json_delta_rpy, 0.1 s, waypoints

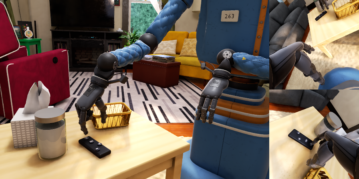R 624 -317 55, -17 2 -98, 98 -14 -17, 40, tips 17 8 124, 27 85 125, 6 44 75, -13 41 67. L 279 -50 79, -12 0 -99, -99 0 12, 96, tips 17 13 122, 29 -106 123, 6 -107 125, -18 -107 121. Camera 1032 199 368, -74 -61 -27, -64 76 3

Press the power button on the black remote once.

{"right": {"position": {"x": 0.1, "y": 0.3, "z": -13.3}, "rotation": {"roll": 0.1, "pitch": -0.5, "yaw": 0.7}, "thumb": {"thumb_x": 0.1, "thumb_y": -0.3, "thumb_z": 0.0}, "index": {"index_x": -0.1, "index_y": -1.6, "index_z": -0.5}, "middle": {"middle_x": 0.0, "middle_y": 0.2, "middle_z": -1.5}, "ring": {"ring_x": -0.1, "ring_y": 0.0, "ring_z": -0.6}}, "left": {"position": {"x": 0.1, "y": -0.1, "z": 0.4}}}
